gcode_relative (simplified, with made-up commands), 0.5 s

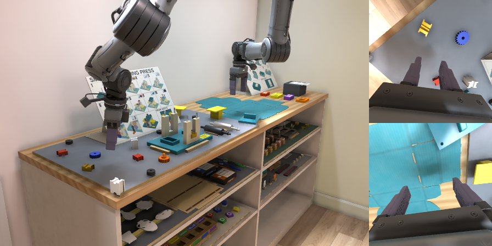R 349 -489 962, 0 0 -100, 0 100 0, 94. L 311 351 933, 14 6 -99, 70 -71 6, 41. Base. Camera -498 977 1307, 60 -74 -30, -77 -63 0

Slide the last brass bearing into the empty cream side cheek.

T2 G91 G1 X33.3 Y63.3 Z-34.8 A-2.7 B7.2 C-16.3 S40.5
